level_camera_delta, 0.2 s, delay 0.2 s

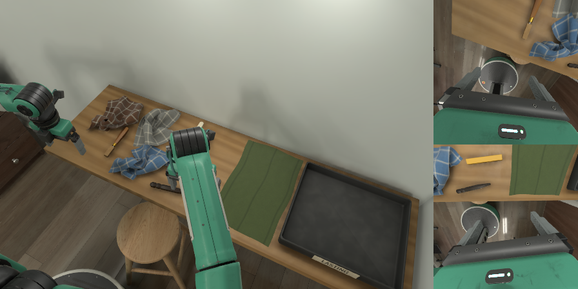R -58 726 383, 0 100 0, 96 0 -28, 110. L -482 770 563, 0 100 0, 96 0 -28, 110. Base. Camera 927, 0 80 60, 100 0 0

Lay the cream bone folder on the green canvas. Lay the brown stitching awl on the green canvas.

R499505513500501500489 L504504506500501500490
